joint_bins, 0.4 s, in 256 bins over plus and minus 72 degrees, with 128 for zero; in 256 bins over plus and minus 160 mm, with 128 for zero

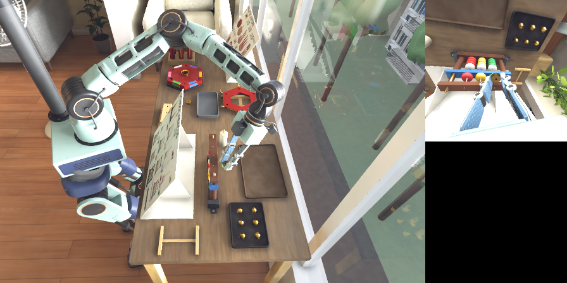R joints -8 62 -67 82 35 85 -61, 414 -284 196, -42 -1 -91, 2 -100 0, 24. Torso joints 375. Base. Camera 140 -758 921, 27 60 -75, 92 -39 2

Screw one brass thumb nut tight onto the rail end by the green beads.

130 122 123 133 123 128 120 26 128 128 128 128
